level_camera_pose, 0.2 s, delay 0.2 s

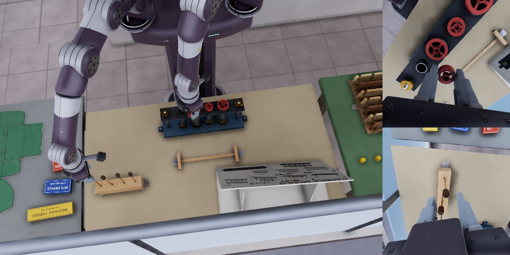R -424 1155 339, 0 100 0, -37 0 93, 39. L -61 1155 572, 1 100 0, 61 -1 -79, 31. Base. Camera 2162, -5 91 40, 100 5 0
R394789335500600500463500593039 L485789393501600500561499421031 B500500500

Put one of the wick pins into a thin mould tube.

L471793399500600500561500421000
